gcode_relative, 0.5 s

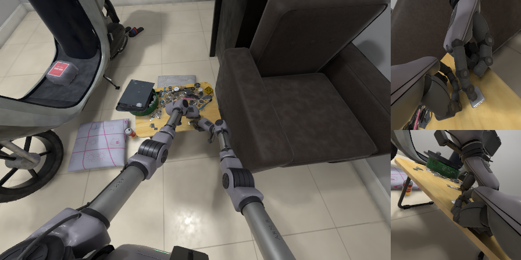R 593 79 -16, 4 43 -90, 58 73 37, 0, tips 33 78 94, 26 109 121, 5 40 64, -11 37 59, -27 36 54. L 664 114 0, 22 0 -98, -37 92 -9, 0, tips 15 -37 108, 21 -52 109, 5 -44 68, -12 -41 60, -27 -39 55. Base. Camera 219 12 804, 40 8 -91, 21 -98 0

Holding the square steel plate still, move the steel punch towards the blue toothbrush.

T1 M100 (index) 0.9 0.8 0.9
T2 G91 G1 X-1.0 Y0.6 Z-1.1
T2 M100 (thumb) 0.4 -1.9 -0.2
T2 M100 (index) 0.0 1.7 -0.4
